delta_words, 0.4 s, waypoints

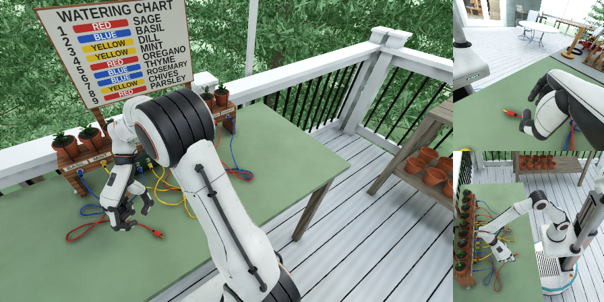R -281 647 346, 34 92 -20, -52 2 -85, 10, tips 24 44 155, 25 89 156, 9 62 105, -14 57 94, -31 55 85. Base. Head -33 44. Camera 721, 0 69 72, 100 0 0

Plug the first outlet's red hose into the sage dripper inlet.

R right 5 down 36 near 3 tipnear 2 ccw 9 tipright 2 open 1t500500500i500500500m500500500r500500500l500500500 B500500500
